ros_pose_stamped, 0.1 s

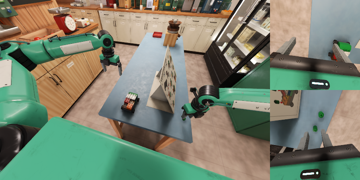R 441 -208 52, -1 0 -100, 41 -91 0, 36. L 560 320 175, -1 1 -100, -6 -100 0, 110. Base. Head 17 50. Camera 129 23 573, 61 19 -77, 30 -95 0
right_pose: {position: {x: 0.4409, y: -0.2076, z: 0.0517}, orientation: {x: -0.978, y: -0.211, z: 0.003, w: 0.000}}
right_gripper: {position: 0.0360}
left_pose: {position: {x: 0.5602, y: 0.3196, z: 0.1753}, orientation: {x: -1.000, y: 0.028, z: 0.003, w: 0.002}}
left_gripper: {position: 0.1096}
base: {forward: 0.0000, left: 0.0000, turn_left: 0.000}
head: {pan: 0.301, tilt: 0.868}

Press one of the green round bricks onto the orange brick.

right_pose: {position: {x: 0.4415, y: -0.2063, z: 0.0510}, orientation: {x: -0.978, y: -0.211, z: 0.003, w: 0.000}}
left_pose: {position: {x: 0.5603, y: 0.3193, z: 0.1752}, orientation: {x: -1.000, y: 0.027, z: 0.003, w: 0.003}}
